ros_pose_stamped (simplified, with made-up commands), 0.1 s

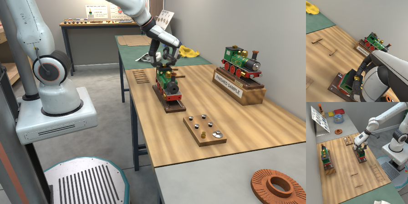R 507 -95 971, 0 0 -100, 98 -21 0, 6, tips 24 47 154, 26 83 156, 9 64 89, -14 61 80, -31 59 72. Base. Camera 89 -829 1260, 39 79 -48, 90 -44 1
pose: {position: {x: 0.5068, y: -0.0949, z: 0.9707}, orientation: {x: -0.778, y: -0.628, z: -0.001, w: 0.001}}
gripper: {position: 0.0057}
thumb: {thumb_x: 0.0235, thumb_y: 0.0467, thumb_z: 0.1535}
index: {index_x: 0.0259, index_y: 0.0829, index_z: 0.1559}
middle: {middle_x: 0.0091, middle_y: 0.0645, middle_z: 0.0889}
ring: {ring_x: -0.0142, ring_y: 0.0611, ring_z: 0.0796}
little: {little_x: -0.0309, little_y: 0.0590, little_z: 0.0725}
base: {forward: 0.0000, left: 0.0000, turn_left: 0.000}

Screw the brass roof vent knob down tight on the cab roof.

pose: {position: {x: 0.5063, y: -0.0949, z: 0.9684}, orientation: {x: -0.779, y: -0.627, z: 0.000, w: 0.002}}
gripper: {position: 0.0000}
thumb: {thumb_x: 0.0302, thumb_y: 0.0618, thumb_z: 0.1484}
index: {index_x: 0.0289, index_y: 0.0691, index_z: 0.1489}
middle: {middle_x: 0.0091, middle_y: 0.0645, middle_z: 0.0888}
ring: {ring_x: -0.0144, ring_y: 0.0616, ring_z: 0.0792}
little: {little_x: -0.0302, little_y: 0.0590, little_z: 0.0725}
base: {forward: 0.0001, left: 0.0000, turn_left: 0.000}
